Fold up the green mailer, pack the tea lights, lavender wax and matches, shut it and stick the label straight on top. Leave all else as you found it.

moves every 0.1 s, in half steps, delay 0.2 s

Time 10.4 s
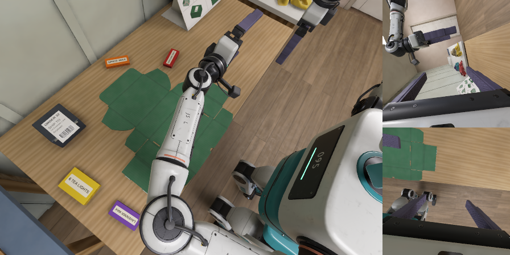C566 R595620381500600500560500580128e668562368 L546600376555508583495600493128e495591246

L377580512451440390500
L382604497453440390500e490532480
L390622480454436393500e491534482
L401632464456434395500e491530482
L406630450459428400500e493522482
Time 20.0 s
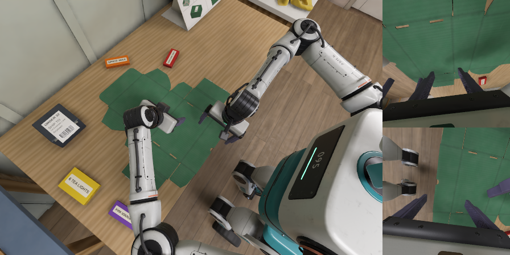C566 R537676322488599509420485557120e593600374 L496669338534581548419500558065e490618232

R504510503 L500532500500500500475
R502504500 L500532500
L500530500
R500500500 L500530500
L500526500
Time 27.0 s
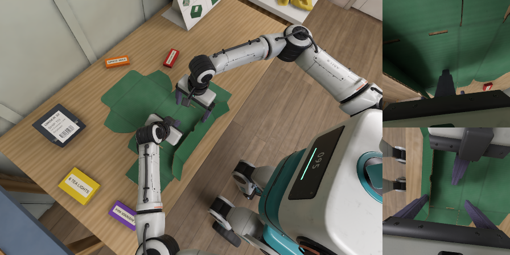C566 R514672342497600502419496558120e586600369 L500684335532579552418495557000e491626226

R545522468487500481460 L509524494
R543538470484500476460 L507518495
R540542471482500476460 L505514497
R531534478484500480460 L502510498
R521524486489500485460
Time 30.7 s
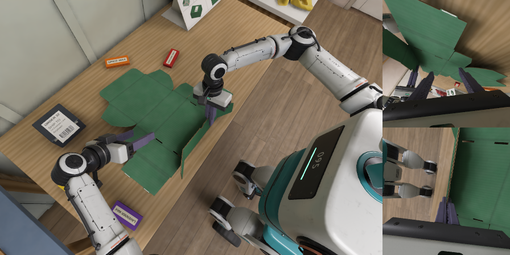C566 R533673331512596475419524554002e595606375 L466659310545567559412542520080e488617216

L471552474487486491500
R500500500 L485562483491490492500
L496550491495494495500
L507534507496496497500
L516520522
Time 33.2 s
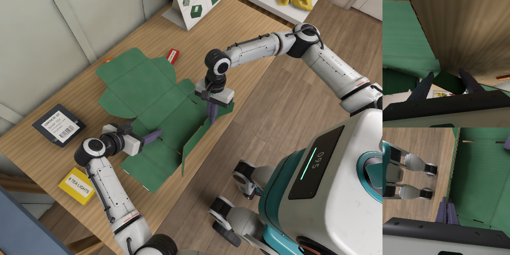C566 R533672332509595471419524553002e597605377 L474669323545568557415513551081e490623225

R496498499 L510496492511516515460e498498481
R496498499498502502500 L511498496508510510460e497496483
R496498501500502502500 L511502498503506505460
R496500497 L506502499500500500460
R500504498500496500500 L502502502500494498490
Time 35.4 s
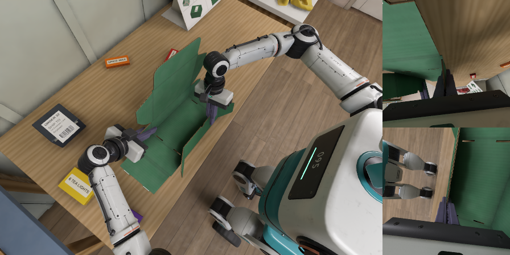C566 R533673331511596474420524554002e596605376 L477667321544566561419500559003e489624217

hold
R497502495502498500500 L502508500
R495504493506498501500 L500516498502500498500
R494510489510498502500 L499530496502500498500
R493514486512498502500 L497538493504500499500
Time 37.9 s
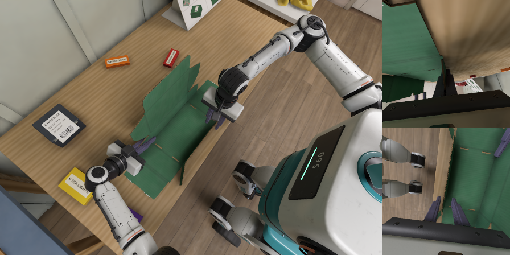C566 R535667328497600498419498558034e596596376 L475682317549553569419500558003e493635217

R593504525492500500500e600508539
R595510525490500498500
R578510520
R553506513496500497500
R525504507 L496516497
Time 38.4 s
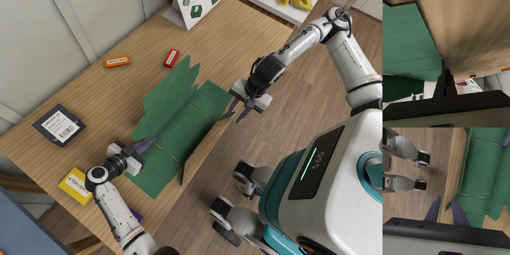C566 R557664334492599493419497558034e621597386 L475682317549553569419500558003e493635217

R507502504498500498500
hold
hold
hold
hold
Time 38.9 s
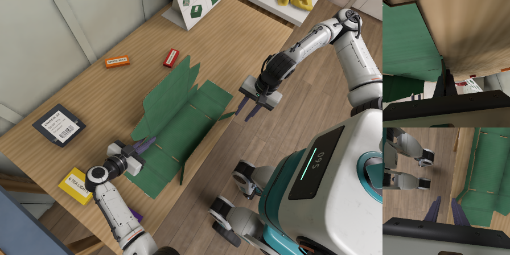C566 R564665336492599491419499558034e629598387 L475682317549553569419500558003e493635217

R500500502
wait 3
R501518506500500502500 L498512498491500506500
R502540509501500504500 L498510500493500505500
R498560502505500507500 L498506500495500503500
R487570491507500507500 L500504500497500504500
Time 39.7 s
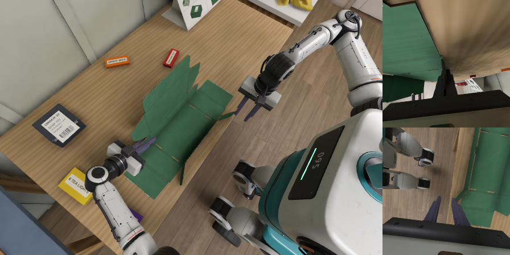C566 R564667337492599491419499558034e630599387 L475682317549553569419500558003e493635217

R486562487507498507500 L500502500500500502500
R488542498505500507500
R483518533506500509500e514502501
R474502566508500512506e534494503
R467496561508500512500e526494503
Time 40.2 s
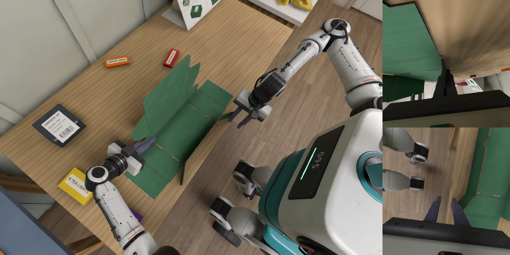C566 R561682337485599496419490558034e628606387 L475682317550553568419500559003e493635217

R463496540506500509524
R461494521502500502500 L498502500
R462492507495500495523
R456492493492500488500
R451490482493500486500
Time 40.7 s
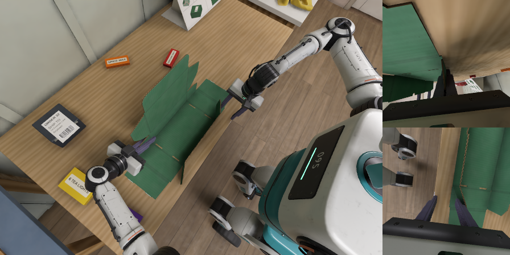C566 R552681348479598500420483557067e630605388 L475682317549553569418500558003e493635217

R449490469493500486500
R453492462493502486493
R458496457498502489500
R466500456504500493467
R472506456507500493500
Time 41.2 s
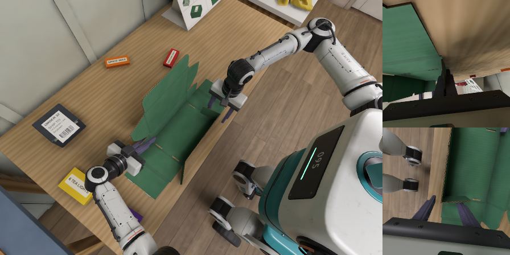C566 R539679341493599493419498559067e611604384 L475682317549553569419500558003e493635217

R478512459507500495460e447496471
R493510472505500497468e473496484
R507502485502500500480e495498497
R510500492e505496503
hold
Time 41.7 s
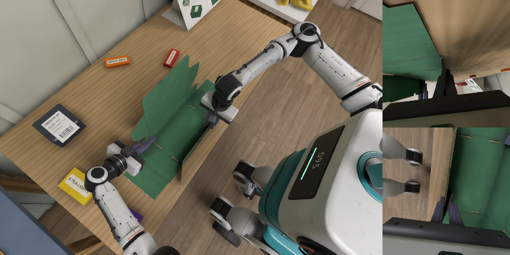C566 R535680331498600498419500559010e596604376 L475682317549553569419500558003e493635217

R503500496498498500500
R502500498498498500497
hold
hold
R502500498498498500515
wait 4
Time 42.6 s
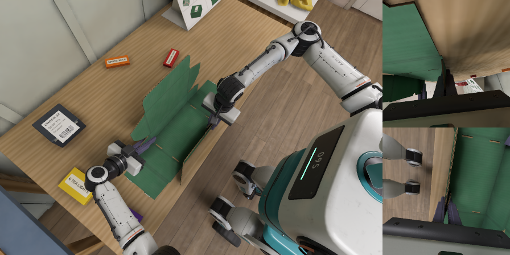C566 R535680331497600499419499559010e597603377 L475682317550553568419500559003e493635217

R500500502498498500500
R500492502
R502474502498500502500
R503450505496500501500
R507432507493502503500
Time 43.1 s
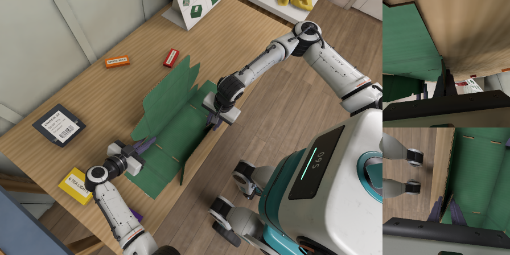C566 R536680331498600498419499558025e597603377 L475682317550553568419500559003e493635217

R509430518491510504475
R512444533485524503500
R512462549480538500500
R513482566474552499500
R515494577471560500500e588516528
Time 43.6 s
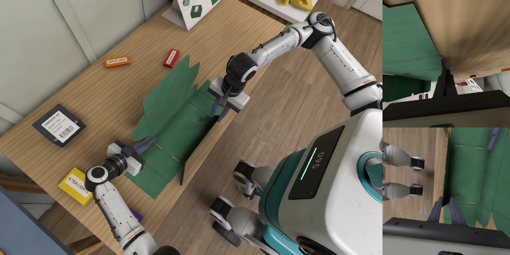C566 R538664335493599490424501566025e606598381 L475682317550553568419500559003e493635217

R516496581471562500500e587514522
R508500579469562500500e581514514
R496508581469564502500 Le498496498
R481516582471564502500
R467524581473564503500
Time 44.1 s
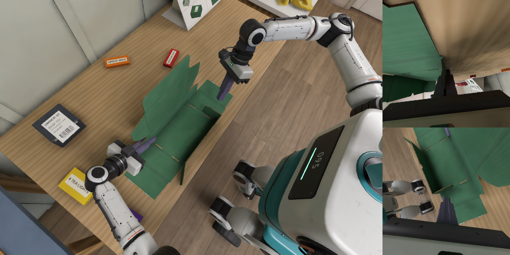C566 R541661355482594470469523592000e628602387 L475682317550553569419500559003e493635217

R453534580473564505500
R441538580474564507500
R430542576479552512500
R414538564490530520500
R413530538497512524500
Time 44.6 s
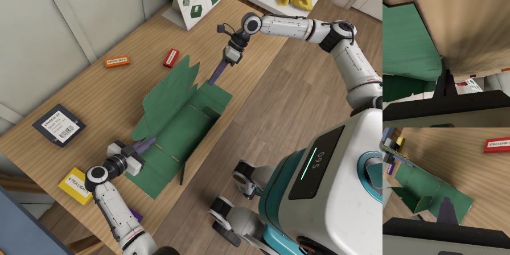C566 R532668378458583464524549584000e634608388 L475682317550553569419500559003e493634217

R431520498502502523500
R455512469503498517500
R479506451502498513500
R508504449
R535502456e545488507
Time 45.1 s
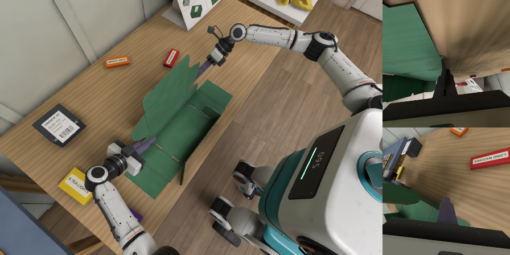C566 R512676382439571466525558577000e627618386 L475682317550553568419500559003e493634217

R548500457
R545500450
R532502441
R517502434500498500500
R499502433
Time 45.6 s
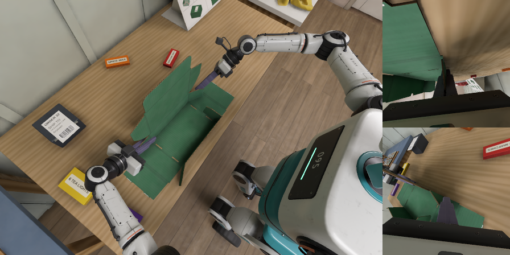C566 R521676371437570467524558578000e637616387 L476682317550553568420500559003e493634217

R482500435
R465500442
R451500451e445500497
R444500466e438496496
R440500482
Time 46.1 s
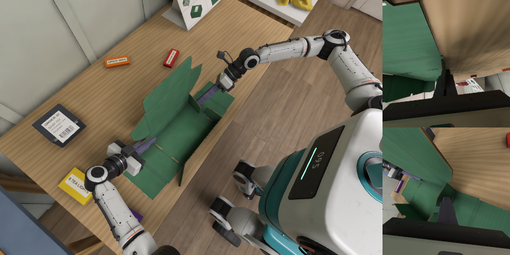C566 R519676354437570467524558578000e635616387 L475682316550553568420500559003e493634217

R450500494
R467498502
R483500503
hold
hold
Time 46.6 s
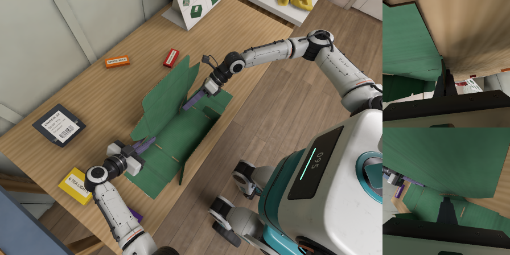C566 R506676349437570466523558578000e621616385 L475682317550553569419500558003e493635217

hold
hold
R514494501
R533484500498500498500
R552460506498502489500
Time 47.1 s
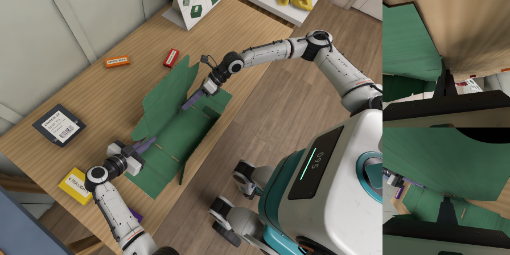C566 R505676349437570466523558578000e620616385 L475682317550553569419500558003e493635217

R565440513498504477500
R573436531498504471500
R580448549498504467500e531452506
R586472570498504469500
R589494585500502471500
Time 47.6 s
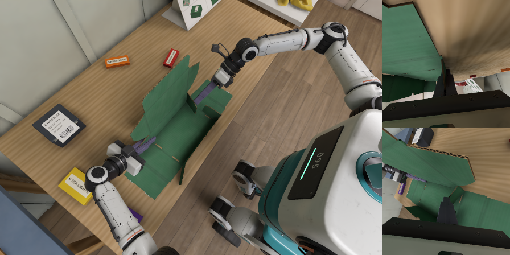C566 R519665352447578467533555576000e630608387 L475682317550553569419500558003e493635217

R592506592501500474500 L500500500
R590508592501500476500 L500498500502500500500
R579514581500502478500e525492499 L498494500504500499500
R568522569502502482500e515492499 L498488500505500497500
R549534551501500486500 L498488500507500497500
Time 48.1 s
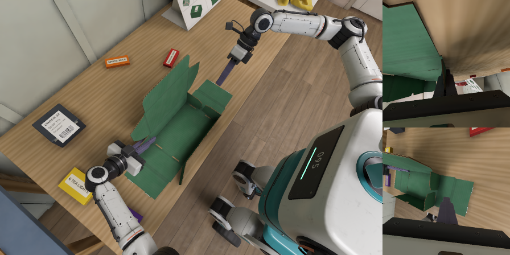C566 R544662374467589468548545575000e641604388 L475682317549553569419500558003e493635216

R534546535500500490500 L500488500507500497500
R516558520 L498486500507500495500
R505562507 L498488498507500495500
R500552500 L500492500507500497500
R500536500 L500496500
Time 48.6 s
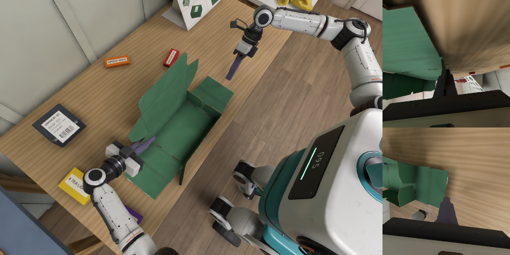C566 R556673387477592468553540575000e644605388 L475679316551549571419500558003e493635216

R500520500 L500496500
L500498500
R500500500
hold
hold
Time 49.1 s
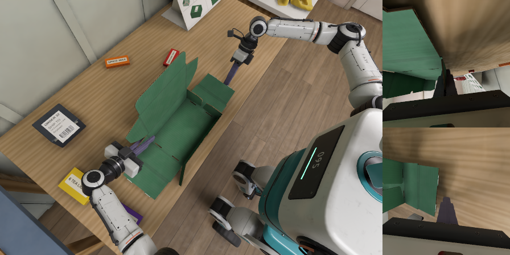C566 R556681387477592468553539575000e643608388 L475678316552547572419500558003e493635216

hold
hold
R500498500
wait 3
R496500491
R489500482500500500510
R481492472498500500507
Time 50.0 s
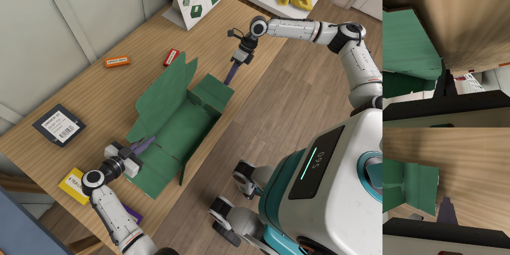C566 R556681387477592468553539575000e643608388 L475678316552547572419500558003e493635216

R474480466495500503530
R469456461487502512500 L500502500
R462436456482502521540e510492500 L507502506502500500500
R456438465484506527540e523492498 L514500513502502498500
R453450480490512531540 L505506507500500500500
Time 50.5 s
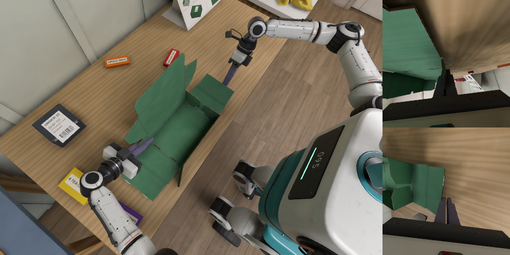C566 R551676380474590465552544573009e642608388 L473679315550549571418500558003e493635215

R451466490493518533532 L505508505500500502500
R449480492493520533521 L505508503497500504500
R447490491493520533500 L504508501
R444496485494520531500 L502508500497502504500
R441500478492520531500 L504506501
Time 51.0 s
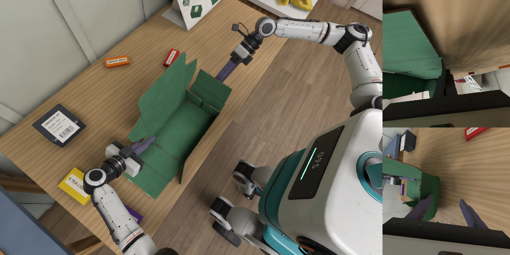C566 R538664374446575462545564562087e649608387 L475680317550550571418500558003e493635216

R441502470490520531491 L502504500500502502500
R441504459493520525500 L502504500500502502500
R442504452496520520487e471498504 L502502502500502502500
R454500456502514513500 L502502502
R472500466505510505500 L500502500500500502500
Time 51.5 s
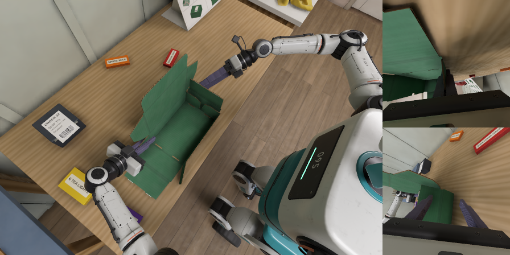C566 R522664367421554470535579550087e649614386 L475682317549553569418500558003e493635216

R477500471508508502494
R483504472515506499500e478518500 L502504502
R487510481522508494500e480540496
R491512494529510489500
R492510498533510486495
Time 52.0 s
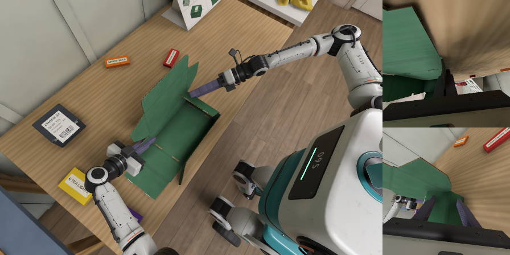C566 R514665357416550481535578551068e642612387 L475682316549553569419500558003e493635216

R496512499536508485500
R496514499536508485494
R498516502535508487500
R498518500535506487491
R502524502533506486500
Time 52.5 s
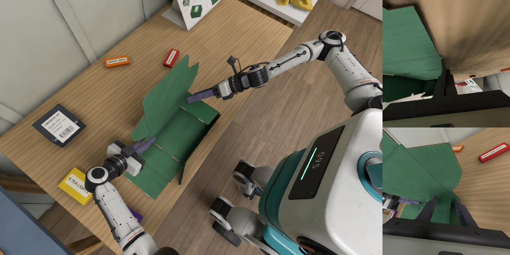C566 R513667356422562504548555568057e632616387 L475682317549553569419500558003e493635216

R500526500531504488489
R503532505531504488500e451506488
R502532502527502489490e454504487
R505534505525500489480
R505534503521498486500
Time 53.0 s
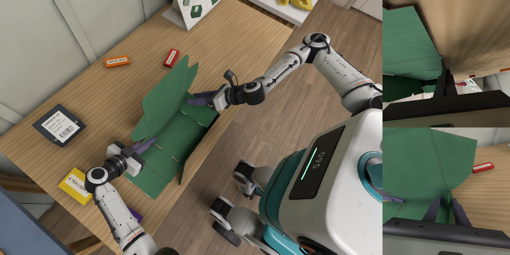C566 R513670356429564529556526579038e618618384 L475682316549553569418500558003e493635216

R504540503518498483500
R507542506516500483500
R507534507511500484500
R507522507506500489490
R506514509496500497491
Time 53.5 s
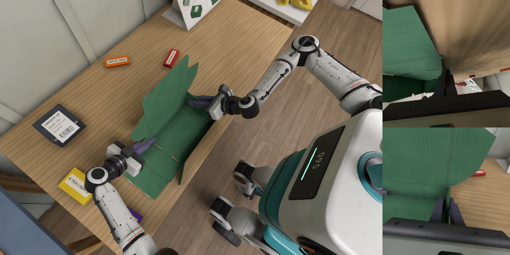C566 R514676358435562544558503581019e609619381 L475682316549553569418500558003e493635216

R504510503487500505495
R504510503482500507495
R503510505482500507495
R502510500487500505495e523500509
R502510498489498502495
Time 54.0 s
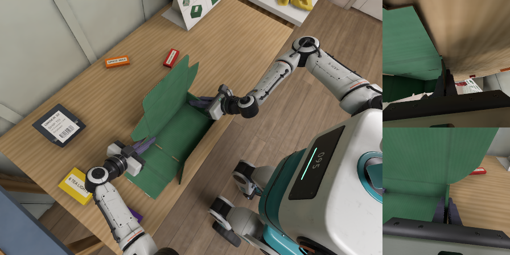C566 R514677359435563543558506581010e612620382 L475682317549554569418500558003e493635216

R502510498494496499500
R501510496499496496500
R501510496504498493500 L498506500
R501510496504498493500
R502510498501500494500
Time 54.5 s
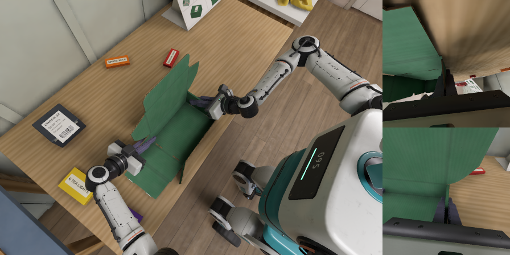C566 R515677360435562544558503581009e610620382 L475682317549554569419500558003e493635216

hold
hold
R502518498499500496509
R502528498
R502538498
R502548500
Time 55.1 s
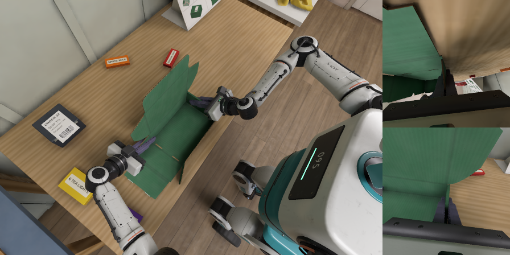C566 R514677359437563545558500582008e609620381 L475682317549553569418500558003e493635216

R500542500498502498509
R502538500e495512495
R502532500e498508498
R500532502502500500510e497514495
R500530502502500502503
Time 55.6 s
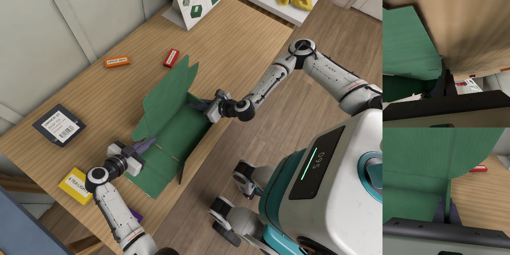C566 R515683359438564544558500581009e609622380 L475682317549553569418500558003e493635216

hold
hold
hold
hold
hold
